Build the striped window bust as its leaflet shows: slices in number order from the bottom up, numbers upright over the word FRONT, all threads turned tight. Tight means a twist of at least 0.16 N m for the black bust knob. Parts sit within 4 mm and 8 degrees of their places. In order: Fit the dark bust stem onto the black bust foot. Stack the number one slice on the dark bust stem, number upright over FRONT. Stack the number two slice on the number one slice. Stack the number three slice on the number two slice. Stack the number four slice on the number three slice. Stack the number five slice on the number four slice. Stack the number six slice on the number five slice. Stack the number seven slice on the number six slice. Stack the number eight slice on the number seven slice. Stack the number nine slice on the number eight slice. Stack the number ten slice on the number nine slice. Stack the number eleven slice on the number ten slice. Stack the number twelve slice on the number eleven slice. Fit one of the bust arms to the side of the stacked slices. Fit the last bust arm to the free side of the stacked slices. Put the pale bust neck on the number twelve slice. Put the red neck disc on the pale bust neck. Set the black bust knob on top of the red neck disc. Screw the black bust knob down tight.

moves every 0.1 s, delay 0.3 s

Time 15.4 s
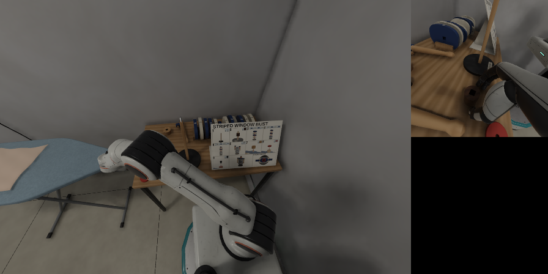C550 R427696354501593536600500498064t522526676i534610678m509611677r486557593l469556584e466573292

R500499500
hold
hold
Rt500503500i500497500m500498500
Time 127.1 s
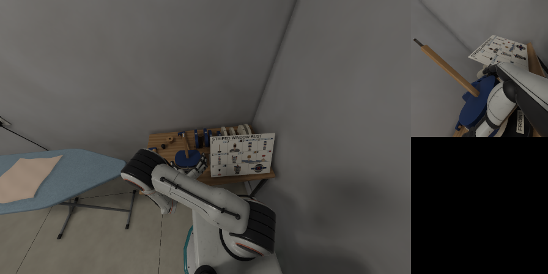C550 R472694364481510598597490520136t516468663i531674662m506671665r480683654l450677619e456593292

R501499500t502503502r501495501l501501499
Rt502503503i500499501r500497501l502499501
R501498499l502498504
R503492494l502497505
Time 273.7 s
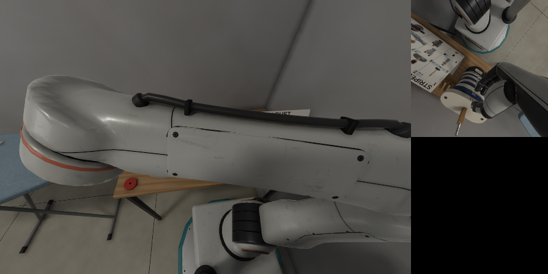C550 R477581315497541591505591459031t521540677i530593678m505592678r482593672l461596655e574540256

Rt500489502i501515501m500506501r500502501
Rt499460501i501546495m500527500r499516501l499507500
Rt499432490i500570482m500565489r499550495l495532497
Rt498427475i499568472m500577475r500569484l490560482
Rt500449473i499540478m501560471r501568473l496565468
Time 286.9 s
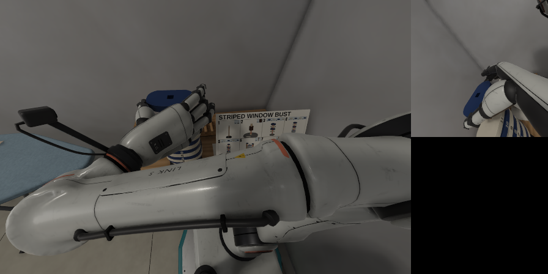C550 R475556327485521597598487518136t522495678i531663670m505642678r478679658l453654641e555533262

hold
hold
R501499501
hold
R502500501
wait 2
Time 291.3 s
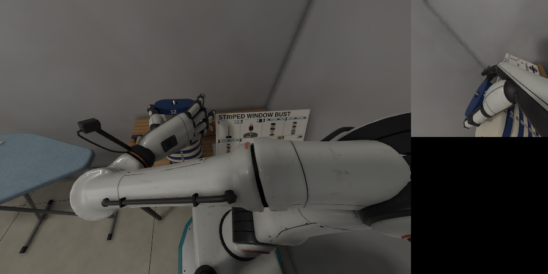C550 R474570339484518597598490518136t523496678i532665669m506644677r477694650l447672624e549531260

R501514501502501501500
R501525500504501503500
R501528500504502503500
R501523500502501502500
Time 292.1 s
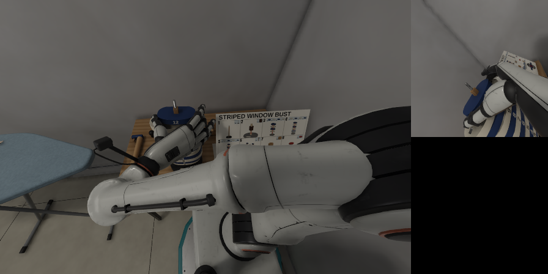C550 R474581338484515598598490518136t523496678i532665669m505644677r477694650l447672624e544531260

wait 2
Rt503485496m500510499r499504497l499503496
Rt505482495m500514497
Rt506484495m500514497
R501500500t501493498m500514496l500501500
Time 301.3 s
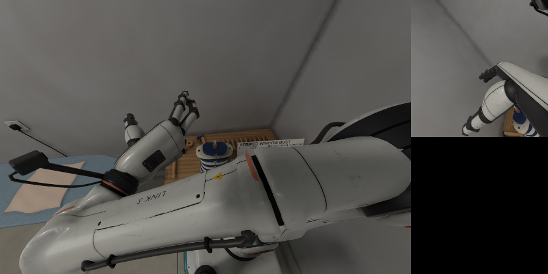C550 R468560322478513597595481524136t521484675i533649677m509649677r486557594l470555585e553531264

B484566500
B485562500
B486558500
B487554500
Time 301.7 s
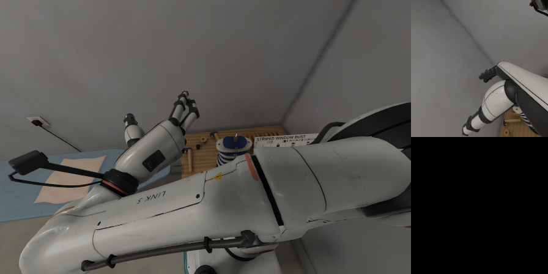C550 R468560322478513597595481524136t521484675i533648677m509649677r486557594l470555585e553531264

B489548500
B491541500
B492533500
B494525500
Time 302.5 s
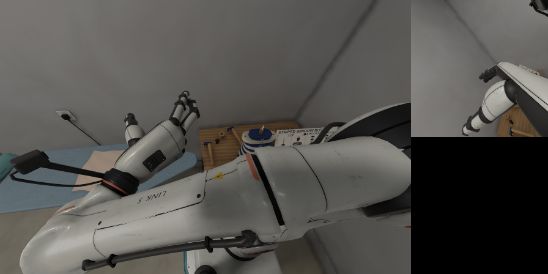C550 R468560322478513597595481524136t521484675i533648677m509649677r486557594l470555585e551531264

hold
hold
R504503505498501499500t500509502i500496501m500495501
R510506512495503498500t500514502i500491501m500489501
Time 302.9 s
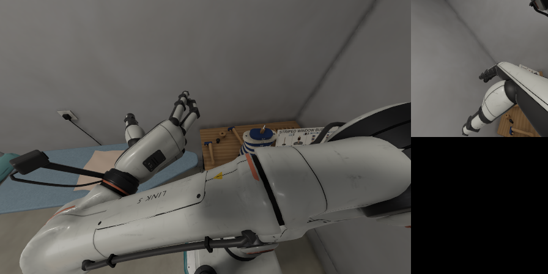C550 R468560322478513597595481524136t521484675i533648677m509649677r486557594l470555585e549531263

R516512521490505496500t500515501i500489500m500488500
R520517529487507495500t500511500i501492499m500489500
R522521534485508495500t500509499i501492499m500489499
R522524535484508494500t500511500i500488500m500488500
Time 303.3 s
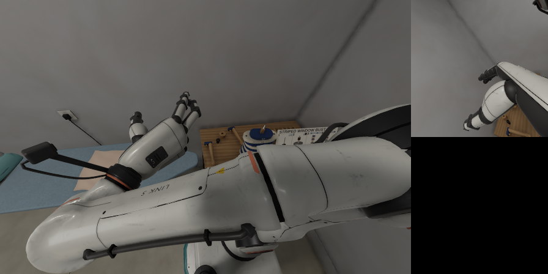C550 R470562325481518597595480522124t522495677i533640679m509641678r486557594l470555585e550532263

R522527536483507494500t500512500i500488500m500488500
R522529537482506495500t500512500i500488500m500488500
R521529536483506496500t500510500i500488500m500488500
R521530536484505497500t500509500i500488500m500488500
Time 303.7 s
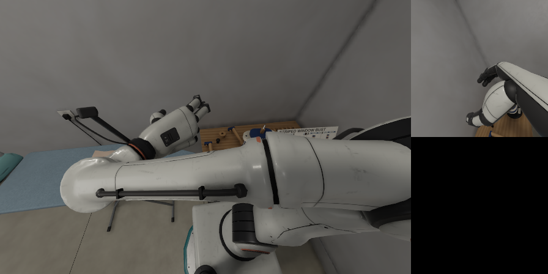C550 R480574340495540591596476516096t522509677i534626678m509626678r486557594l470555585e552532259

R521531536484505497500t500509500i500488500m500488500
R521532536484504497500t500509500i500488500m500488500
R521532535485504498500t500509500i500489500m500489500
R523533536485504499500t500508500i500495500m500495500
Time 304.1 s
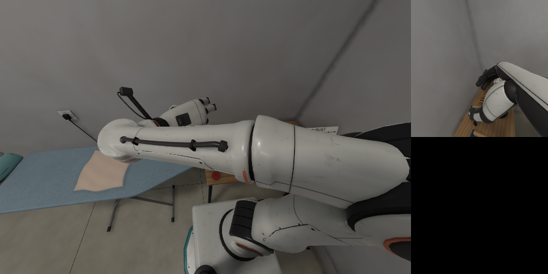C550 R490588355505562579596475514067t522522677i534611678m509610678r486557594l470555585e547531256

R524533535486503499500t500503500i500497500m500497500
R525532535487502500500t500499500i500499500m501500500
R525533534487502500500t500503499i500496499m500497499r500500499l500500499
R526533533487502501500t500502500i500499500m500499500r501500500
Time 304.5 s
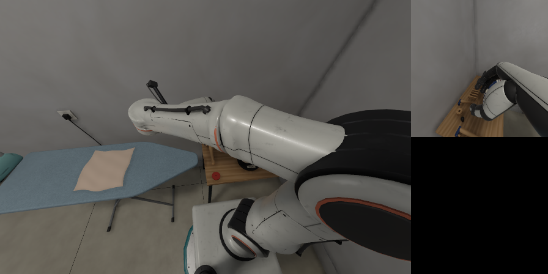C550 R499604370511578562596476514045t522533677i534599678m509599678r486557594l470555585e538530259

R527534533488502501500t500504500i500499500m500499500r500500499
R527533533489501501500t500507499i499497500m500497500r500501497l501501497
R527534532489500501500t499500500i500501500m500501500r500500501l501500500
R529534532489500502500t500498500
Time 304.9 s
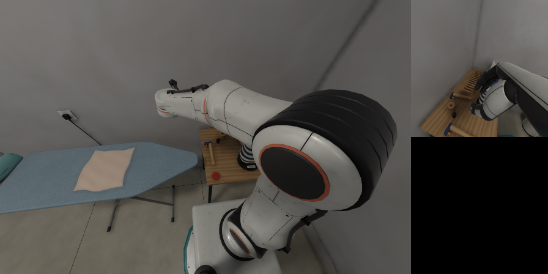C550 R510620384511589544597480515041t522535677i534597678m509597678r486557593l470555584e529531268

R530535531490500502500r500500502
R530535530491500502500
R530535529492500503500
R530535529492499503500
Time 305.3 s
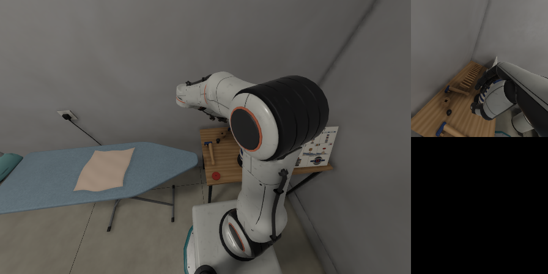C550 R521635397509596528598486517040t521536676i534597678m509598678r486557594l470555584e524534282

R530537528492498503500
R530537527493498503500
R531537527493498503500
R531537526494498503500
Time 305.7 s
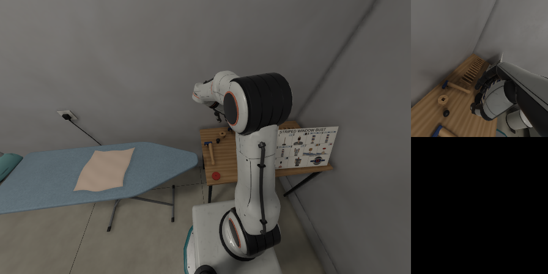C550 R534651409504599514598493519041t522535676i534598678m509598678r486557594l470555584e523540299

R531538525494498504500
R531538524495498504500
R531539524495498504500
R531539523496497504500
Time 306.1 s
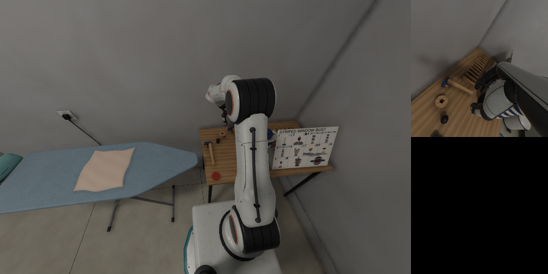C550 R546668420498600502598501522041t522535676i534598678m509598678r486557594l470555584e526550316

R532539522497497504500
R532538520497497503500
R529535517497498503500
R524530515498498503500
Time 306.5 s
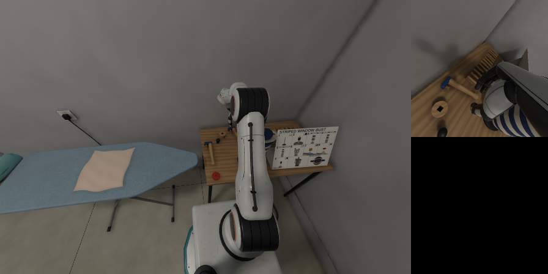C550 R559686430491599492596510525041t522535676i534598678m509598678r486557594l470555584e533564330

R517520510500498502500
R510511505
R505504502501500500500
R502501501
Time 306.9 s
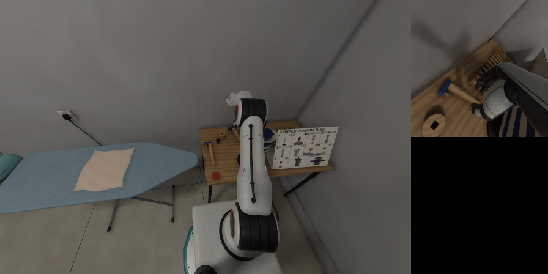C550 R570700437486598486595517527041t522535676i534598678m509598678r486557594l470555584e540580340

hold
hold
hold
hold
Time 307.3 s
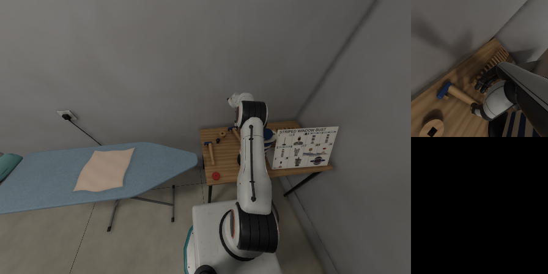C550 R572702438486598487594518528041t522535676i534598678m509598678r486557594l470555584e541584341

hold
R500499498
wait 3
R500505498
R500514497500499500500
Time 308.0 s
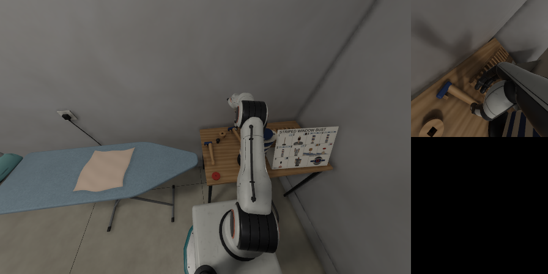C550 R572702438486598487594517528041t522535676i534598678m509598678r486557594l470555584e541583341

R500527495
R501534495500499500500
R500534495
R499527496
R498520497
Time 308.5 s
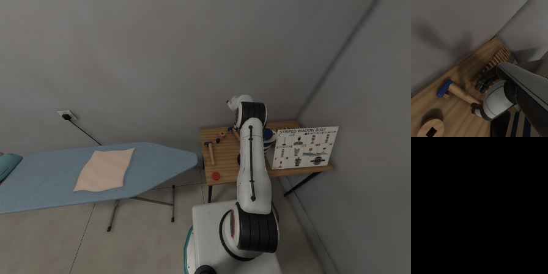C550 R572709437486598486594517529041t522535676i534598678m509598678r486557594l470555584e542586343

R499514498
R499510498m500501501
R500508497m500503501
R501506497m500505501
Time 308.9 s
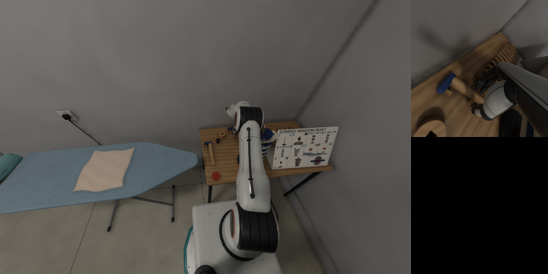C550 R571721436486598486594518529041t522535676i534598678m509597677r486557594l470555584e542593345

Rm500506502
Rm500507502
Rm501508502
Rt500502500i500498500m500501501
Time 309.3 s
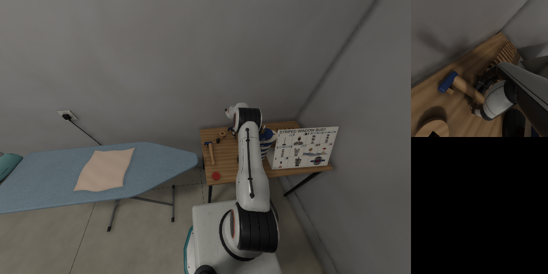C550 R571724436488598487594516529039t522535676i534598678m509593677r486557594l470555584e541594346

R502503497t500508500i500492500m500494501
R501502497t500511500i500488500m500490500
Rt500511500i500489500m500502500
Rt500506498i499497499m500496498r500500499l500500499
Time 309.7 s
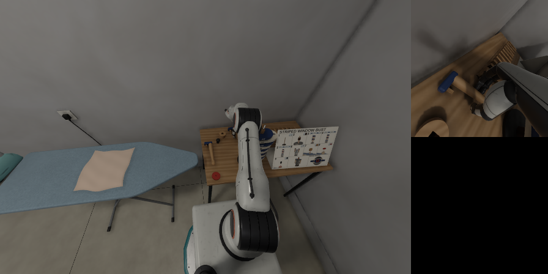C550 R571724436488598487594515529039t522536676i534597678m509595677r486557594l470555584e541594346

R499501499t501517494i498493497m499491496r500500496l500500497
Rt503528489i497487494m499484494l501500496
Rt503529490i498486495r500500496l501501496
R500500498t503529490i498485495m500486495r500500496l501501496
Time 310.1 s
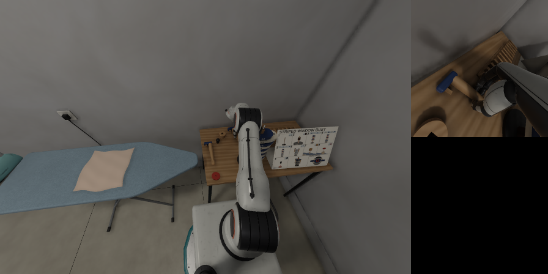C550 R571724435487598487594517529023t522544677i534589679m509590677r486557594l470556584e541594345

Rr500500496
Rr500501496l500501497
Rr499501496l500501497
R500497499
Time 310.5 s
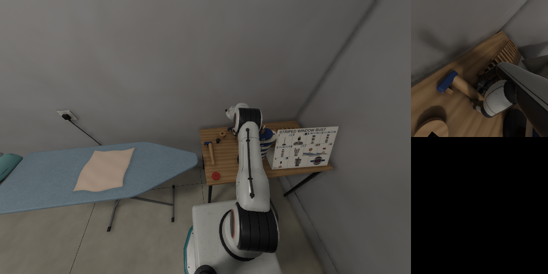C550 R571725435486598487594517529019t521546676i533588677m509586677r486557588l470556579e541595345

R500492499r499501496l500501497
R499483499
R497476498
R489472495501499500500r500502499l500501499
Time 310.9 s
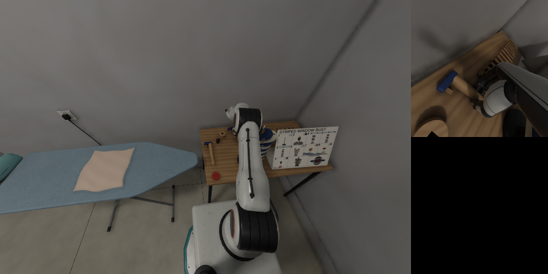C550 R571725435486598486594517529019t522546676i533588677m509586677r486557583l470558575e541594345

R479472491500498501500
R468473486500497501500
R460474482500496502500t503528490i498486496r500502499
R457476478500496502500
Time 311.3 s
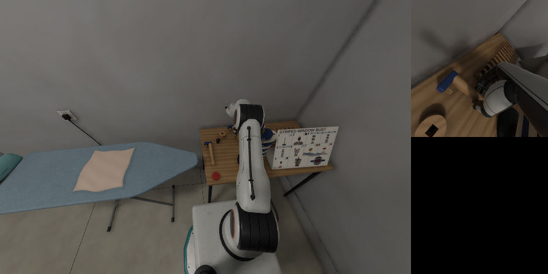C550 R569716434486598487594517530019t522546676i533588677m509586677r486559580l469559573e540587343

R458478475499496503500
R460483470497496504500
R462486465496496505500
R465489461495497506500t502526490i498487495
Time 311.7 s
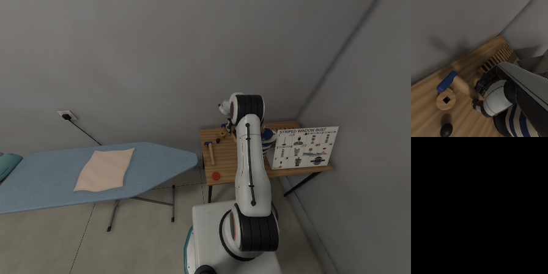C550 R553705427485598487592518535019t522546676i533588678m509586677r486561580l469559573e533573336

R469491459495497507500
R473494456494496508500
R477496453493497509500
R480498451492497509500t503528490i498486495m499486493
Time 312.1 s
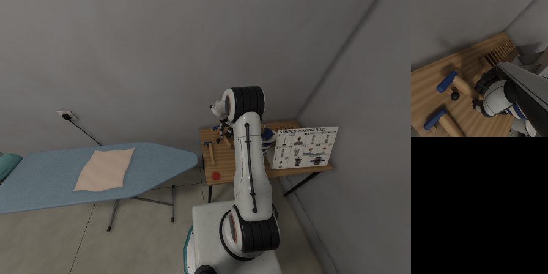C550 R536699413480597483589525539019t522546676i533588678m509586677r486561579l469559573e528561327

R484499450492497510500
R489500448491498511500
R494501448491499511500
R499501447492499512500
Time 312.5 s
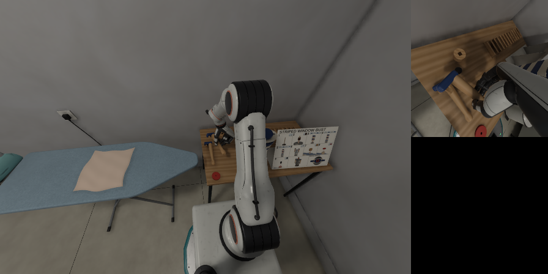C550 R524697393471592474583538540019t522546675i533588677m509586677r486561579l469559573e527552318

R503501446492499514500
R509501447492500516500
R514501448493501517500
R519500452496502518500
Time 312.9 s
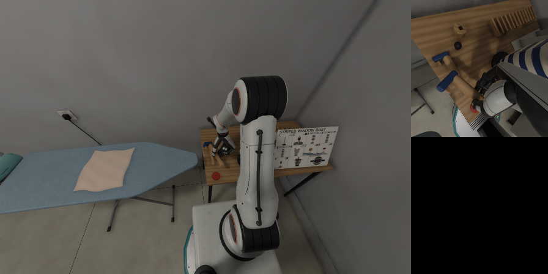C550 R520697370458583463575555537019t522546675i533588677m509586677r486561579l469559573e530546310

R523500457499503518500
R527499462502505518500
R528498469504505517500
R529497474507506515500
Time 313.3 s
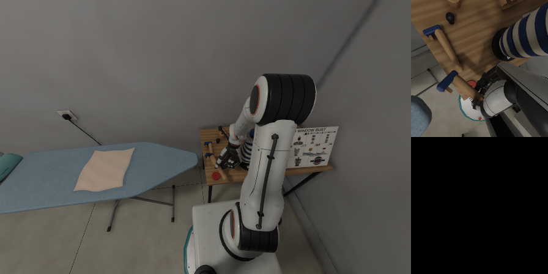C550 R523697348439567457560574531019t522546675i533588677m509586676r486561579l469559573e539542304

R529496479510507513500
R529496483512507511500
R528496487512506509500
R528495490513507507500t501528490
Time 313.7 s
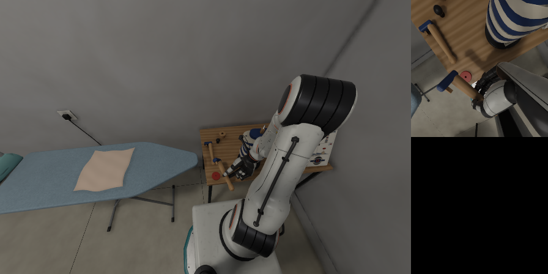C550 R534695334420551467541585533019t522546675i533588677m509586676r486561579l469559573e553542300

R528495492515508506500
R527495493516508505500
R527495495515508503500
R528494497515509501500
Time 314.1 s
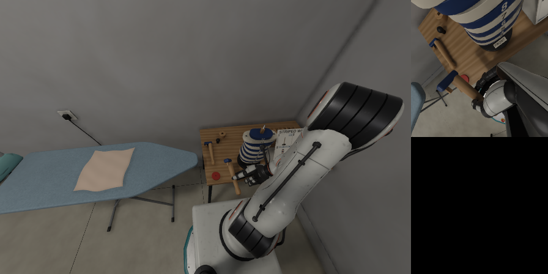C550 R546693330411543486533583545019t522546675i533588677m509586676r486561579l469559573e567543293

R528494499516509500500
R527494500516509499500
R527494501515510498500
R528493502515511497500
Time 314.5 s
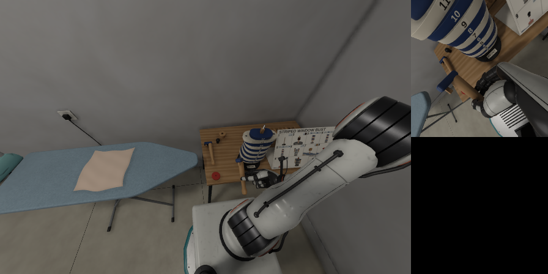C550 R558690329409540508536572560019t522546675i533588677m509586677r486561579l469559573e578546285

R528492503515511497500
R529492504514511496500
R529492506514511496500
R528491507514512495500
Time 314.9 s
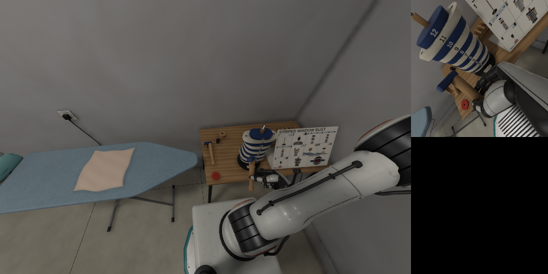C550 R571688331413538531548554569019t522546675i533588677m509586677r486561579l469559573e586549277

R528491509513513495500
R528490510513513495500
R528490512513513495500
R526490516512514495500
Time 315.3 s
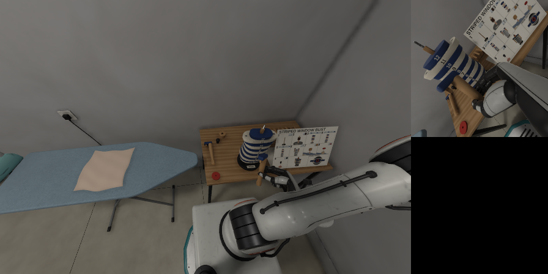C550 R584684334423535553563535569019t522546675i533588677m509586677r486561579l469559573e592553272

R523490520511515496500i499487496m498485494
R520490524511515496500
R518490527511516497500
R516490529510516497500
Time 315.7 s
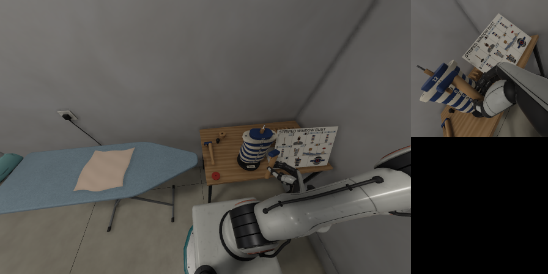C550 R598679341438530572578517560019t522546675i533588677m509586677r486561579l469559573e597557271

R515491529510516497500
R513492527509515498500
R510493523508513498500
R506494516506509499500
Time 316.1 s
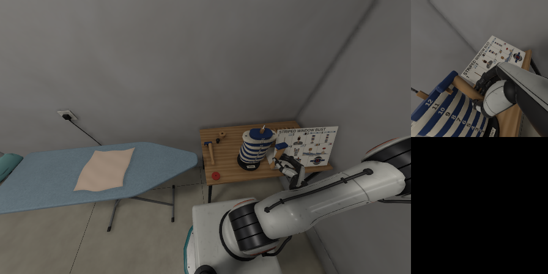C550 R609675352458521588591504542019t521547675i534588677m508586677r486561579l469559573e599562279

R503497510504505500500
R501498505502503500500
R499498502
hold
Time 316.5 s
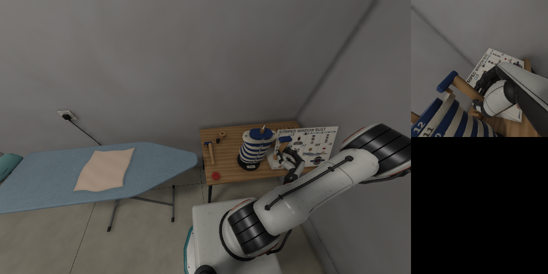C550 R615672362475513596597496525019t521546675i534588677m508586677r486561579l469559573e599566291

R499499501501500500500
hold
hold
hold
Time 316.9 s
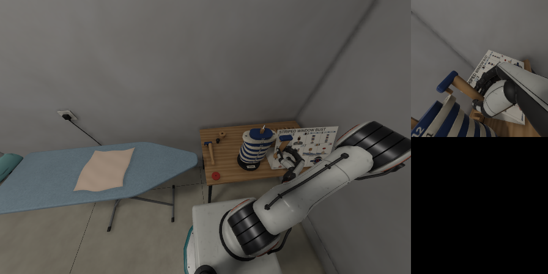C550 R616671363478511597597496522019t521547675i534588677m508586677r486561579l469559573e598567294

hold
hold
R498499500
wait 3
Rm500484493l502498502
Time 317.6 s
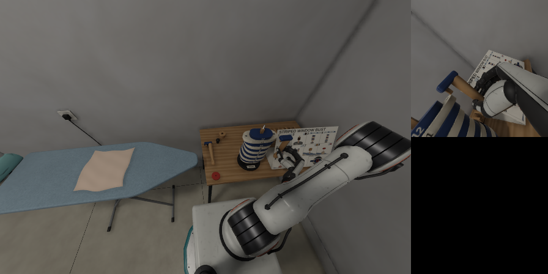C550 R616671364478511597597496522019t521547675i534588677m508586677r486561579l469559573e598568294

hold
Rl502498502
Rl501498502
Rl501498502
Rl502498502
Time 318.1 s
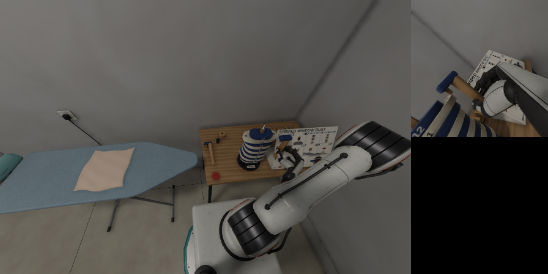C550 R616671364478511597597496522019t521546675i534588677m509586677r486561580l470558574e598568294

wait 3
R499499503
R498499507
R497499514499501501500
R496500520
R495500523498501501500
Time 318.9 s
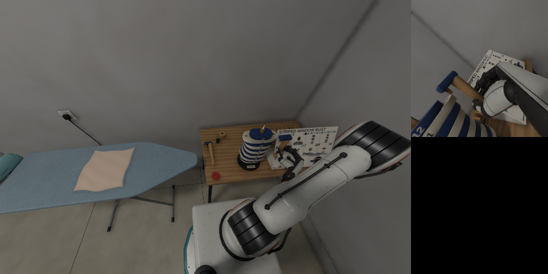C550 R616671365478510597597496522019t521546675i534588677m509586677r486561580l471555576e598568295

R495500523498502501500
R494500519
R493501514
R495503507
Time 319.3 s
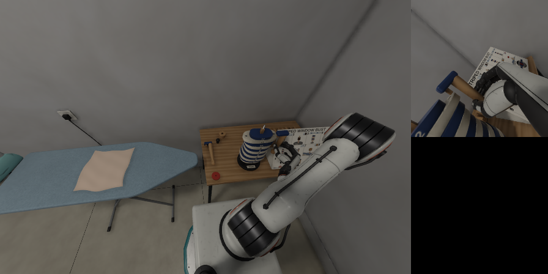C550 R614671373479512597598498521019t521546675i534588677m509586677r486561580l471555576e593567301

R498505502
R499504499499500500500
R498501498
R499500497
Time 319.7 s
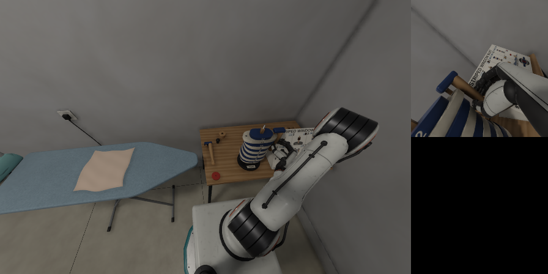C550 R613673379480512597598498520019t521546675i534588677m509586677r486561580l471555576e590567307

R500501498
hold
R500501500
hold
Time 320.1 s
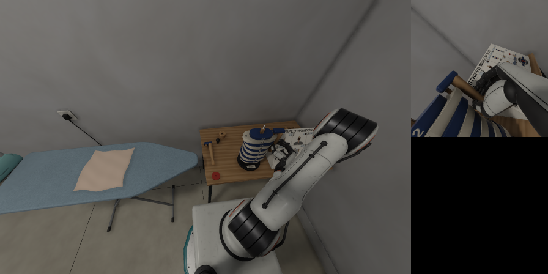C550 R613674378480513597598498520019t521546675i534588677m509586677r486561580l471555576e590568307

hold
R499499500
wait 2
R499502499
R499506499
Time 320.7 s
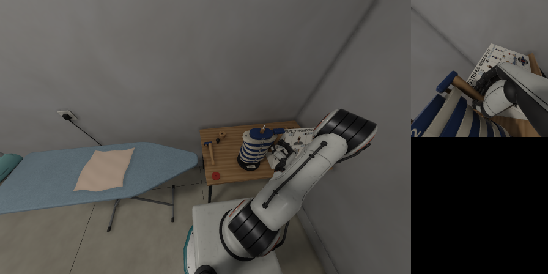C550 R613675378480513597598498520019t521546675i534588677m509586677r486561580l471555576e590568307

R499507499
R499505499
hold
hold
